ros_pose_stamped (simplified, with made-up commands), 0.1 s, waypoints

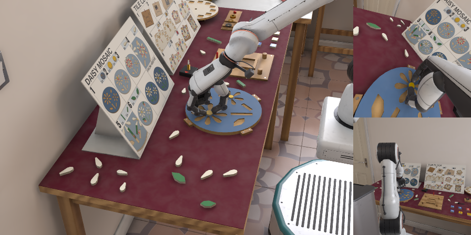R 555 236 12, -6 -6 -100, 90 43 -7, 6, tips 24 45 155, 25 83 157, 9 62 97, -14 58 87, -30 57 78. Base. Camera 241 1462 969, 26 -75 -61, -95 -31 -3
pose: {position: {x: 0.5552, y: 0.2365, z: 0.0115}, orientation: {x: -0.532, y: -0.846, z: 0.038, w: 0.009}}
gripper: {position: 0.0063}
thumb: {thumb_x: 0.0240, thumb_y: 0.0449, thumb_z: 0.1553}
index: {index_x: 0.0255, index_y: 0.0826, index_z: 0.1568}
middle: {middle_x: 0.0095, middle_y: 0.0624, middle_z: 0.0973}
ring: {ring_x: -0.0140, ring_y: 0.0579, ring_z: 0.0868}
little: {little_x: -0.0305, little_y: 0.0572, little_z: 0.0785}
base: {forward: 0.0000, left: 0.0000, turn_left: 0.000}

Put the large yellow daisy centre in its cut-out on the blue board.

pose: {position: {x: 0.5552, y: 0.2365, z: 0.0215}, orientation: {x: -0.537, y: -0.842, z: 0.038, w: 0.009}}
gripper: {position: 0.0124}
thumb: {thumb_x: 0.0240, thumb_y: 0.0407, thumb_z: 0.1553}
index: {index_x: 0.0245, index_y: 0.0883, index_z: 0.1569}
middle: {middle_x: 0.0094, middle_y: 0.0618, middle_z: 0.0979}
ring: {ring_x: -0.0140, ring_y: 0.0578, ring_z: 0.0878}
little: {little_x: -0.0300, little_y: 0.0566, little_z: 0.0787}
